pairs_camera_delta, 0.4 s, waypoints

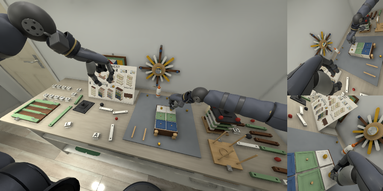R 187 81 641, -4 72 69, -55 -59 59, 0, tips 14 41 124, 17 50 125, 6 43 71, -10 41 62, -21 40 56. L -161 -59 393, 0 75 66, -74 44 -50, 23, tips 15 -27 124, 24 -66 126, 7 -66 125, -10 -40 66, -21 -40 59. Base. Head 13 42. Camera 582, 0 -75 -66

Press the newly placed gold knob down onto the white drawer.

R: position x=+2 y=+3 z=+2 rotation rx=-1.0 ry=+0.2 rz=-0.2 thumb thumb_x=+2 thumb_y=+8 thumb_z=-3 index index_x=+1 index_y=-8 index_z=-3 middle middle_x=+0 middle_y=+1 middle_z=-1 ring ring_x=+0 ring_y=+0 ring_z=+1 little little_x=+0 little_y=+0 little_z=+1 | L: position x=+1 y=-1 z=+2 rotation rx=+0.1 ry=+0.3 rz=+0.3 grip=-1 thumb thumb_x=+0 thumb_y=+1 thumb_z=+0 ring ring_x=+0 ring_y=+0 ring_z=+0 little little_x=+0 little_y=+0 little_z=+0 | base forward=+0 left=+0 turn_left=+0.0
